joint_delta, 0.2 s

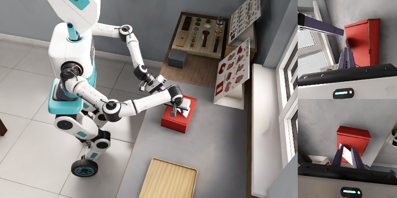R joints 89 50 -81 65 -80 80 -49, 615 -328 147, 22 31 -92, -89 46 -6, 29. L joints 91 -14 -102 67 -139 53 -13, 597 -243 151, 72 -39 -57, -50 27 -82, 0. Torso joints 287. Base. Camera 346 -1273 1298, 7 67 -74, 100 -9 2

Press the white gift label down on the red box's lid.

R497416499391510517475491 L481508485522468503531499 B500500500
